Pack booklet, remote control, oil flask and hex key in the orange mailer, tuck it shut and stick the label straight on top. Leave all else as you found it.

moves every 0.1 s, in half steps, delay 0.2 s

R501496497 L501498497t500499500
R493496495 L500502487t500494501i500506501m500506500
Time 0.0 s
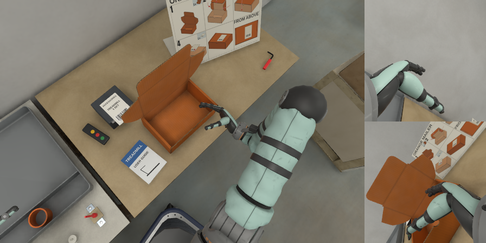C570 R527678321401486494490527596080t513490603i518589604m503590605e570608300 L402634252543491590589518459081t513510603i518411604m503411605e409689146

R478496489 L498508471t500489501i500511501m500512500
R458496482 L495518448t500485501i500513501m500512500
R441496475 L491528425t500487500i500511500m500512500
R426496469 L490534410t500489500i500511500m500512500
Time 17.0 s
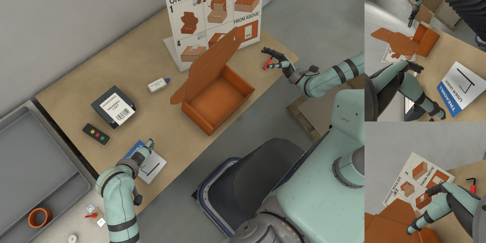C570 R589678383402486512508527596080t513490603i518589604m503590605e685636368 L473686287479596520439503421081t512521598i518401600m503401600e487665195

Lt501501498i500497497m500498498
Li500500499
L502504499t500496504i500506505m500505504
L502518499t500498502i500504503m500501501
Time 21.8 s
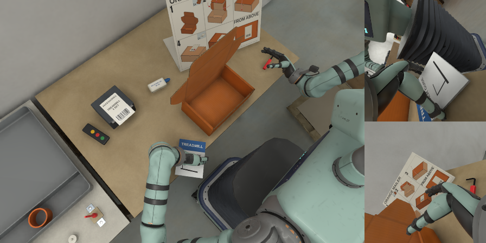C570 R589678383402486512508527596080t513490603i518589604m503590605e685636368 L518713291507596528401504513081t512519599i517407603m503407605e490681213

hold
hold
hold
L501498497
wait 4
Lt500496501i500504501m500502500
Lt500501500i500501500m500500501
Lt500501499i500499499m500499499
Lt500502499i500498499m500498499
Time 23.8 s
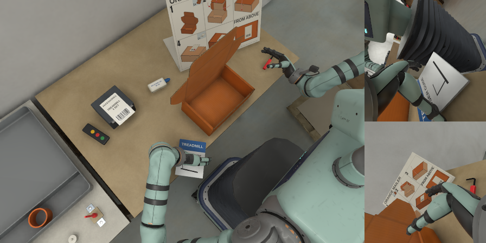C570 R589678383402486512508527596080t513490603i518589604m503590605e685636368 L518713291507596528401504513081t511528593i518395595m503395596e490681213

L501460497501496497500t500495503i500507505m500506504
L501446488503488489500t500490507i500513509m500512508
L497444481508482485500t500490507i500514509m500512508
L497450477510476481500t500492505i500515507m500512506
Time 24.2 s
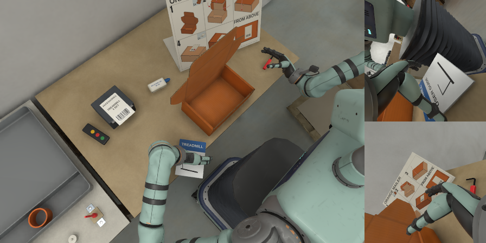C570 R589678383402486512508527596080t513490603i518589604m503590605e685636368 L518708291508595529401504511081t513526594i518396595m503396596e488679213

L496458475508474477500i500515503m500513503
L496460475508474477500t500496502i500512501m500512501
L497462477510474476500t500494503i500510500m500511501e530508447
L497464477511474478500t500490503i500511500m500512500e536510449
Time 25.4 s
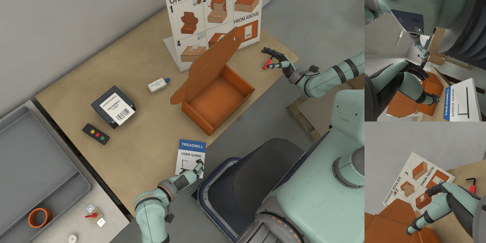C570 R589678383402486512508527596080t513490603i518589604m503590605e685635368 L516687278524578557422551463045t512493605i517436605m503435605e510681180

L498520476509474479500t500499500
L498524476509474479500t500494500i500502500m500502500
L499528478509474479500t500498500i500499500m501500500
L499532478509474479500t500498500
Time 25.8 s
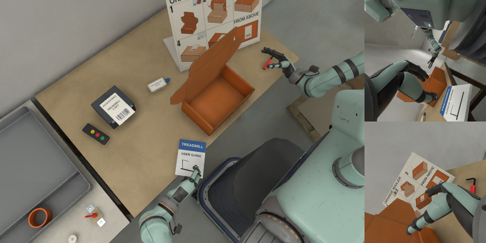C570 R589678383402486512508527596080t513490603i518589604m503590605e685636368 L516691272524569569443567453039t512488605i517438605m503436605e532687173

L498536476509474479500m500499500
L499540478507474480500
L499542478507474480500
L498544476509474479500
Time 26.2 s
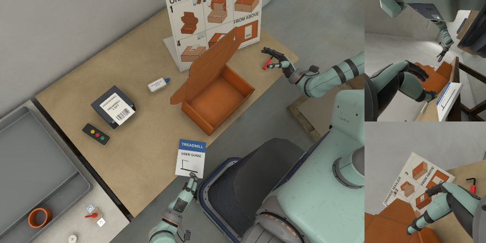C570 R589678383402486512508527596080t513490603i518589604m503590605e685636368 L515698268521561577463577449036t513485605i517437605m504437605e545690172

L499542478507476480500
L499538482507480483500
L500526487505486488500
L501510493
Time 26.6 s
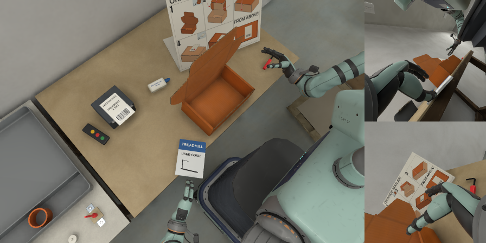C570 R589678383402486512508527596080t513490603i518589604m503590605e685636368 L515708264514553584486585449036t513485605i517437605m503436605e561692175

hold
hold
hold
L503500514
L506504531
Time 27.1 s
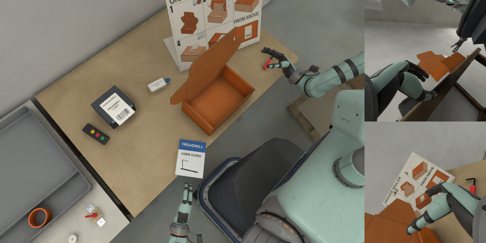C570 R589678383402486512508527596080t513490603i518589604m503590605e685636368 L514711262511550586494587450036t513485605i517437605m503436605e565692177

L505506543
L505508547t500497500i500503500m500503500
L506506540t500496500i500502500m500501500
L505502529t501490498i500506499m500503499
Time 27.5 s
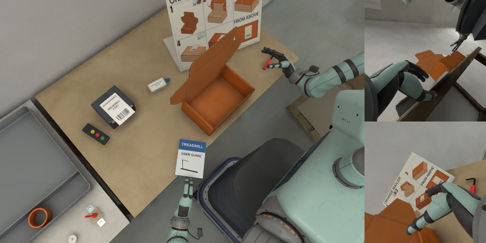C570 R589678383402486512508527596080t513490603i518589604m503590605e685636368 L515713269511550586494587450036t513485605i517437605m503436605e564695180

L504500525500498500500t500498500i500502500m500501500
L505500522t500492498i500506499m500504499
L502498512t499503500i500499500m500501500
L501498502
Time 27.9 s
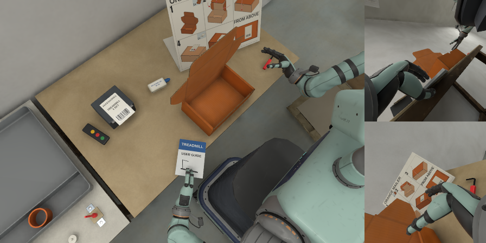C570 R589678383402486512508527596080t513490603i518589604m503590605e685636368 L516714277511550586494587450026t513478604i517441605m503439605e564699185

Lt500504501
Lt500499501i500502501m500502501
Lt500496501m500504501
Lt500495500i500505500m500505500
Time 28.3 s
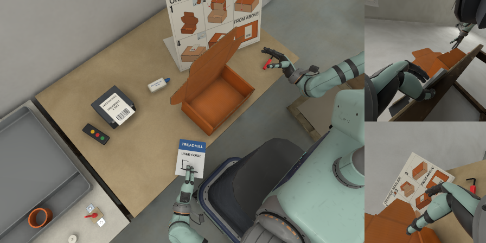C570 R589678383402486512508527596080t513490603i518589604m503590605e685636368 L517714278510550586494587450028t512481604i517441605m503440605e564699186

Lt500495500i500506500m500506500
Lt500495500i500506500m500506500
Lt500496500i500506500m500505500
Lt500495500i500506500m500506500
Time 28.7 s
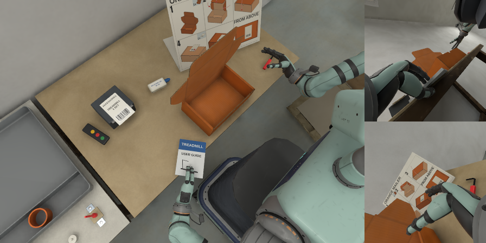C570 R589678383402486512508527596080t513490603i518589604m503590605e685636368 L517714278510550586494587450018t513476605i517445606m503445605e564699186

Lt500495500i500507500m500506500
Lt500499499i500503499m500501499
Lt501492497i500507497m500503498
Lt502484494i499511495m500506496
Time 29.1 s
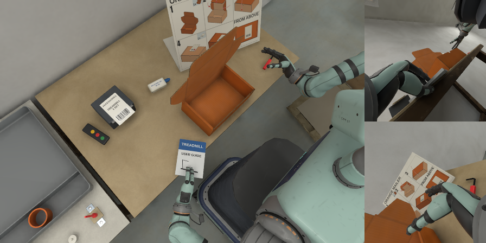C570 R589678383402486512508527596080t513490603i518589604m503590605e685636368 L517714278510550586494587450009t513472605i518450607m503450607e564699186

Lt502481492i499514493m500508496
Lt502483493i499514494
hold
Lt502484494
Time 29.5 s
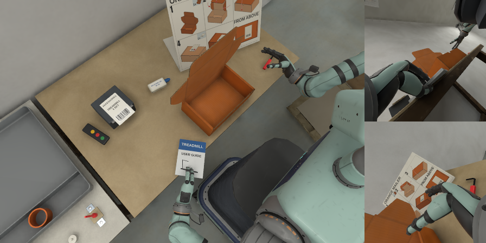C570 R589678383402486512508527596080t513490603i518589604m503590605e685636368 L517714279511550586494587451006t513469603i517452605m503450605e564699186

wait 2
L500482500
L499464503
L501448502
L500432500
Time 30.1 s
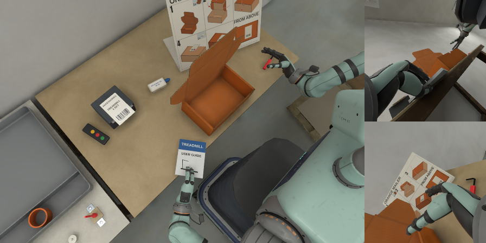C570 R589678383402486512508527596080t513490603i518589604m503590605e685636368 L517712279511550586494587451004t513468603i517452605m503451605e563699185

L501416497
L501404497
L501398502502504499500
L507400512504508498500
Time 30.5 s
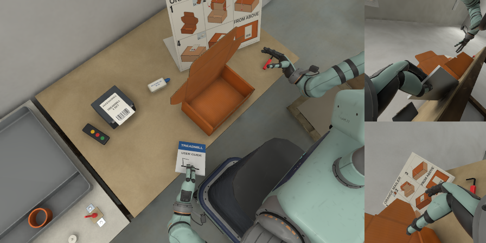C570 R589678383402486512508527596080t513490603i518589604m503590605e685636368 L516696279510551586494586450001t513466603i517453605m503453604e559696180

L514420538506518494500t501487495i499514494m501507497
L520444562507528492500
L522458574505532493500
L525464580502534495500
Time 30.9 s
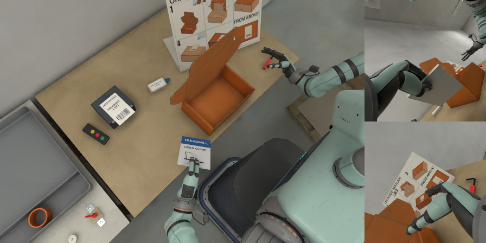C570 R589678383402486512508527596080t513490603i518589604m503590605e685636368 L519677285521549585491587452001t513466603i516453605m503453605e541696181

L529466582497534499500
L530468584494534501500
L532470588491534505500
L532472592487532509500
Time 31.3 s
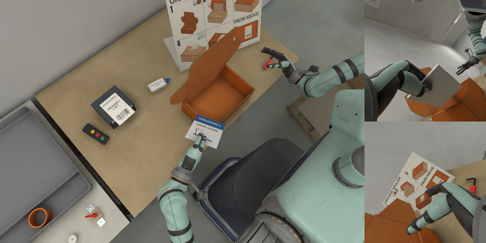C570 R589678383402486512508527596080t513490603i518589604m503590605e685636368 L525670303543549576482587455001t513466603i516453605m503453605e515697199

L533476594484526513500
L535480595484522516500
L536482596484518520500
L536484596481514524500
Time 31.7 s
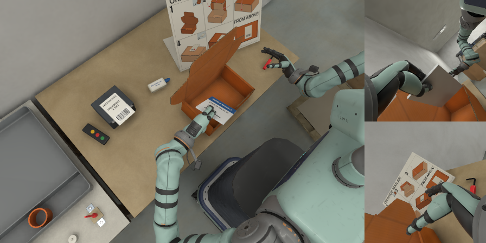C570 R589678383402487512508527596080t513490603i518589604m503590605e685636368 L533666324555559559465580452001t513466603i516453605m503453605e494689227

L536488592481508524500
L534490584486504524500t500487495
L527492563490500519500
L517494541494498515500
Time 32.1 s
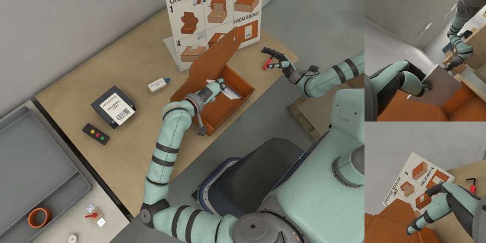C570 R589678383402486512508528596080t513490603i518589604m503590605e685636368 L541664344549575544448566446001t513467603i516453605m503453605e488675253

L508496519
L504496503499500503500
L501496497
hold
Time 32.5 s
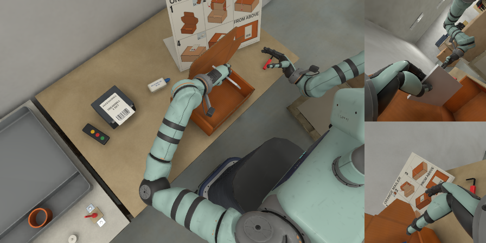C570 R589678383402486512508528596080t513490603i518589604m503590605e685635368 L544664352542581541442559443001t512467603i516454605m503453605e488671259

L501500497t500488496i501512495m500505497
L502514499t500491497i501511496m500504498
L503530501t500492498i501510496e517528498
L504548503t500493498i500509496
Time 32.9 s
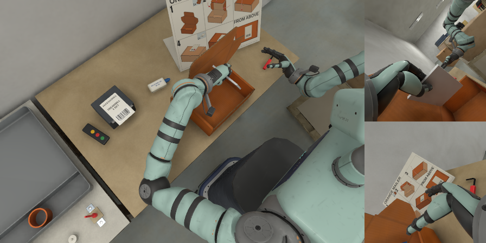C570 R589678383402486512508527596080t513490603i518589604m503590605e685635368 L544664352542581541442559443001t512467603i516454605m503453605e488670260

L504562503i500508497m501504498
L505566504i500506497
L505562504t501493497m500503498
L503552501
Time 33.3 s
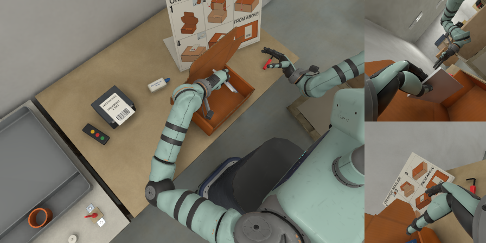C570 R589678383402486512508528596080t513490603i518589604m503590605e685635368 L544677354542581541442559443002t511468604i518455605m504453605e494680258

L502538499499498503500t501493498i499505498
L493530492493498508500
L486524483488500511500
L482522480487500514500
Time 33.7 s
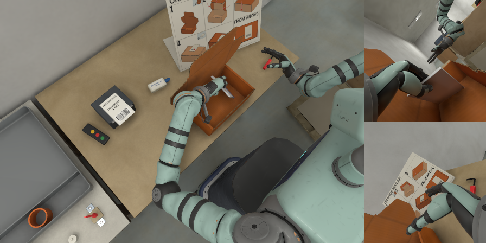C570 R589678383402486512508527596080t513490603i518589604m503590605e685635368 L545688354541582540442557442002t512469603i518455604m503453604e496683256

L483522482487500514500
L484520484488500511500m500503499
L487522484490500510500
L491524487491500509500
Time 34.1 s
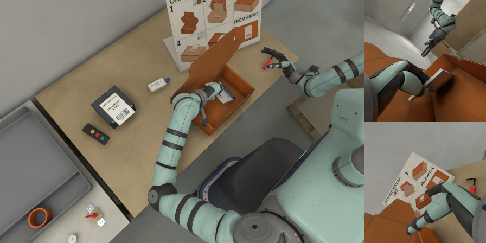C570 R589678383402486512508527596080t513490603i518589604m503590605e685635368 L541693351533588533437547438004t512470604i518455604m503453604e493681255

L492526489491500509500
L493526490491500509500
L493528490490500507500t501484496i500504499m501504500
L493530490490500507500
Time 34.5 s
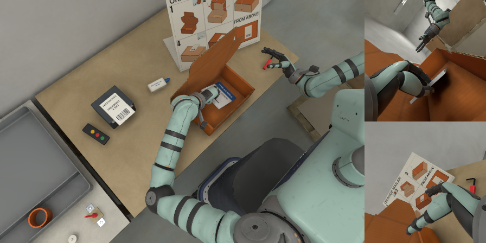C570 R589678383402486512508527596080t513490603i518589604m503590605e685635368 L539699348527592527434538435012t512477606i518454605m503451605e492680253

L493530490490500510500t502480495i500507498m501505499
L493526492490500510500
L493522492491500509500t501485497i499507498m500506498
Lt500498500i500499500m500501500
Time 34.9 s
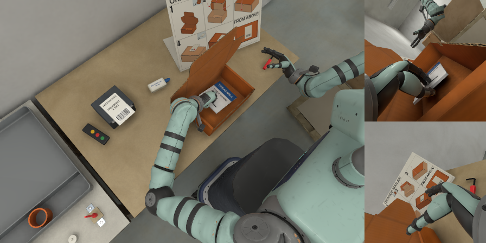C570 R589678383402486512508527596080t513490603i518589604m503590605e685636368 L537705346523594523433533434017t512479606i518452606m504448607e491680253

L498500496t499511502i500491501m500493501
Lt500514501i500486501m500488501
L501496497t500514500i500484501m500487500
Li500488500
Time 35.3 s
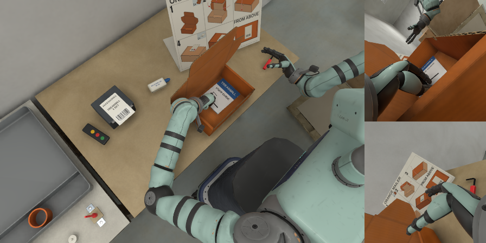C570 R589678383402486512508527596080t513490603i518589604m503590605e685635368 L536708345520596519432528432010t512473605i518452605m504449606e491680253

hold
Lt500501500m500498500
hold
hold
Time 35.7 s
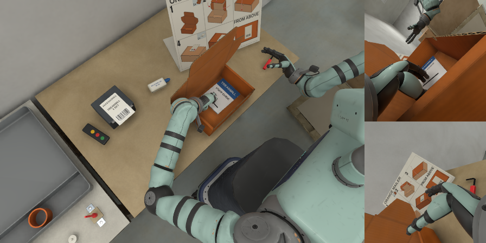C570 R589678383402486512508527596080t513490603i518589604m503590605e685635368 L536708345520596519432527432034t512484605i518438605m504438605e491679253

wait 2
L501480497
L501456497
L499430498
L494414494t500502499i500499500m500498499
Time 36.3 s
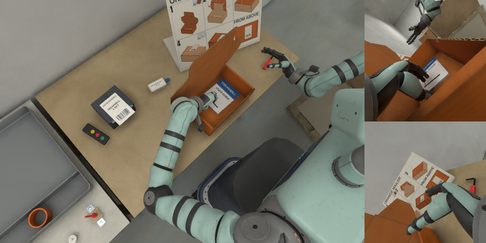C570 R589678383402486512508527596080t513490603i518589604m503590605e685635368 L536703345520596519432528432034t512484605i518437605m504438606e490677254

L478418476500498504500t500507499i500493500m500493499
L455434454501494511500t500512500i500488500m500488500
L439460438503494514500i500490500
L427480428504492516500e474480419
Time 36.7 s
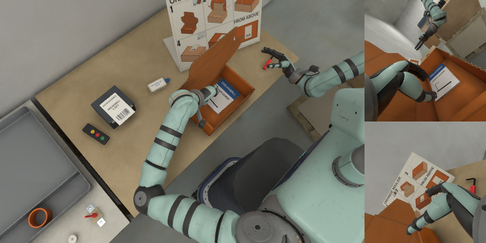C570 R589678383402486512508528596080t513490603i518589604m503590605e685635368 L532688342516597520432526431042t512488604i518433605m504433605e485669253

L422488427505492518500
L420490427503492519500
L417494431501490518500
L412498438502490517500
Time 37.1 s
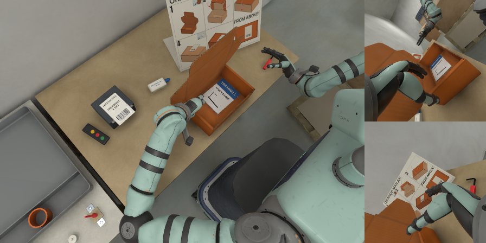C570 R589678383402486512508527596080t513490603i518589604m503590605e685635368 L513684325501597525434519428058t512496605i518426605m504425605e477661231

L408500448503492519500
L404502457503492519500
L400504466502492517500
L399508473501492515500
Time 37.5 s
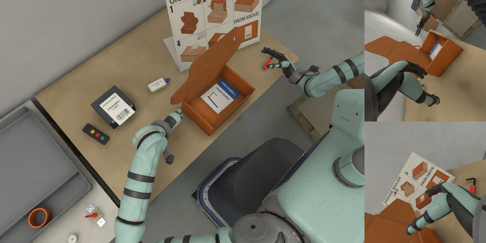C570 R589678383402486512508527596080t513490603i518589604m503590605e685635368 L496683315488596527436513424058t512496605i518426605m504425605e477657218

L399512482502492517500
L398512487504492516500
L396512493503492514500
L397516494501492515500
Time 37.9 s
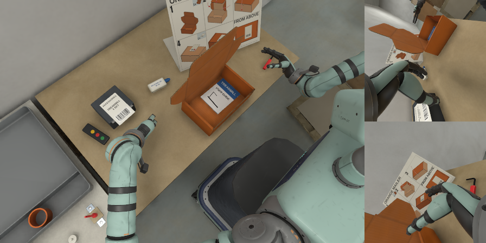C570 R589678383402486512508527596080t513490603i518589604m503590605e685636368 L472686310475593528440508421058t512496605i518426605m504425605e478654210

L398516496501492515500
L398514496503492514500
L400512495504492516500
L409514495503494514500
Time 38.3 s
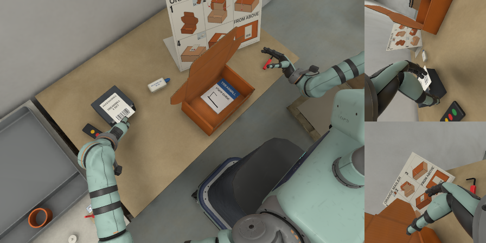C570 R589678383402487512508527596080t513490603i518589604m503590605e685635368 L449689309465590528443504418058t512496605i518426605m504425605e478656212

L430510497501494511500
L453506498500496509500
L479502500501498506500
L496498500
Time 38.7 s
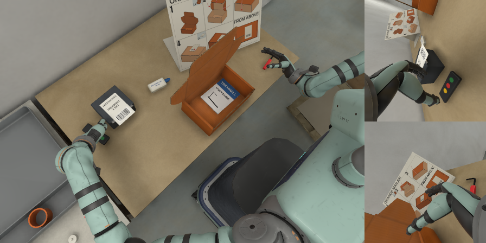C570 R589678383402487512508527596080t513490603i518589604m503590605e685635368 L431692309457586528447501415058t512496605i518426605m504425605e477659219

hold
hold
L497510504
L493526508
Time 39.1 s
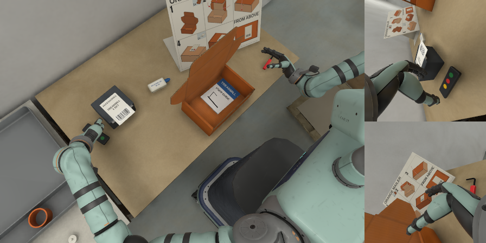C570 R589678383402486512508527596080t513490603i518589604m503590605e685635368 L429692309455585528447500415058t512496605i518426605m504425605e477659220

L489542513
L485554515
L484556518
L486550517t501499500i500504500m500503500
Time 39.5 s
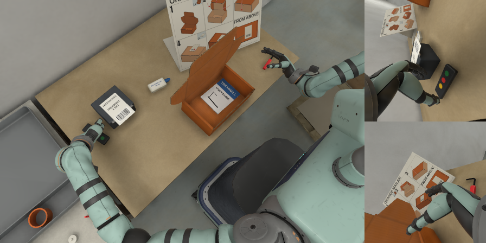C570 R589678383402487512508527596080t513490603i518589604m503590605e685635368 L426702312456585528447500415058t512496605i518426605m504425605e478664226

L491536512t501497500m500504500
L492524507
L496510502t500497500
Lt500497500i500503500m500501500
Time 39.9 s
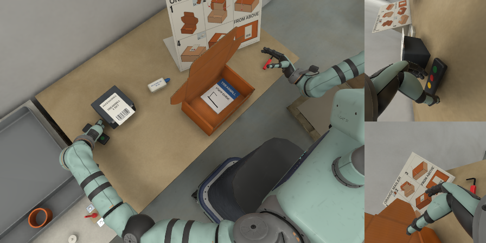C570 R589678383402487512508527596080t513490603i518589604m503590605e685635368 L423711315455585528447500415053t513494605i518429605m504429605e480667233

Lt500491500i500507500m500504500
Lt500491499i500508499
Lt501486498i500511499m500507499
Lt501486497i500512498m500508498
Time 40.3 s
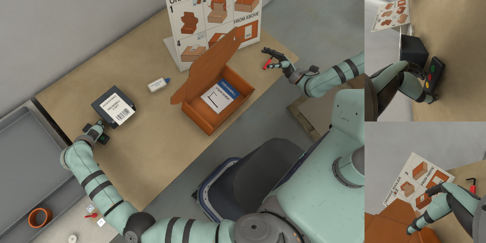C570 R589678383402486512508527596080t513490603i518589604m503590605e685635368 L423712315455585528447500415044t513489605i518433605m504431605e480668233

Lt501487498i500511499m500508499
Lt500492499i500509499m500505500
Lm500503500
hold
hold
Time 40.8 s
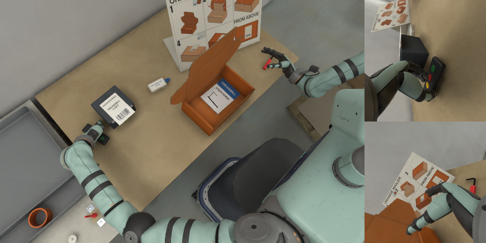C570 R589678383402486512508527596080t513490603i518589604m503590605e685635368 L423712315455585528447500415034t513484604i518438605m504437605e480668233

L504482495
L509462491
L520438482
L533424473500502500500
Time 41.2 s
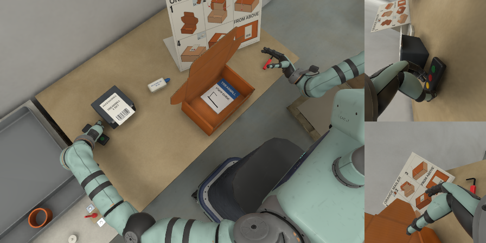C570 R589678383402487512508527596080t513490603i518589604m503590605e685636368 L423711314455585528447500415034t513484604i518438605m504438605e480667232

L557430476500504500500t501489498i499509498
L582444483502508499500t501487497i499510498m500503499
L595462490501510497500t502486497i499511498m500504499
L599474494499510498500
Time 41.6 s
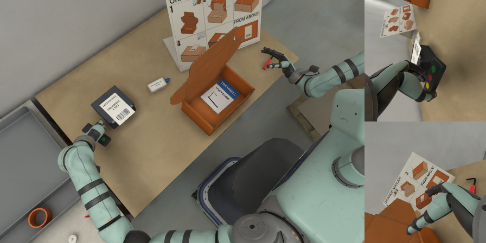C570 R589677383402486512508527596080t513490603i518589604m503590605e685635368 L431697310455585528446499416034t513484604i518438605m504438605e478662220

L603478497499512498500
L606480497501512497500t501486497
L606480497501512497500
L604480498499512498500
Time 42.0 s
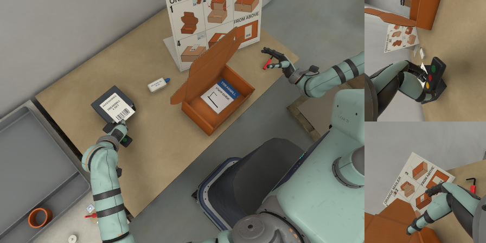C570 R589678383402486512508527596080t513490603i518589604m503590605e685636368 L455690309457585532439499420033t513484604i517438605m503438605e479658208

L603480501499512498500
L603482506501514497500
L602484513502514499500
L603486522502514499500
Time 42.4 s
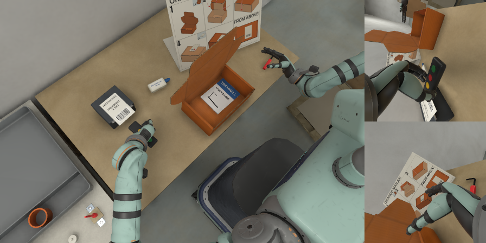C570 R589678383402486512508527596080t513490603i518589604m503590605e685636368 L478686309460585535433499426033t513484604i517438605m503438605e479656206

L599488531499514498500
L595492537499516498500e495530571
L595494544501516497500
L591496551502516499500t500489498i500509498m500503499
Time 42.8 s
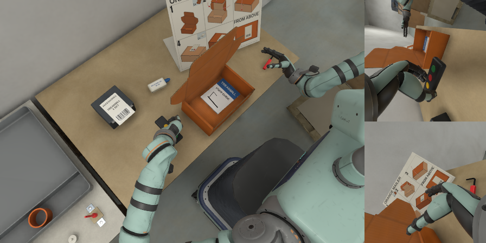C570 R589678383402486512508527596080t513490603i518589604m503590605e685636368 L497684314463585539427499432033t513484604i517438605m503438605e478658213

L585498556500516500500t500487498i500510498
L580500559500516500500t500486497i500511497
L575502559502514499500t501484496i500513497m500506499
L569502556502514499500e528522585
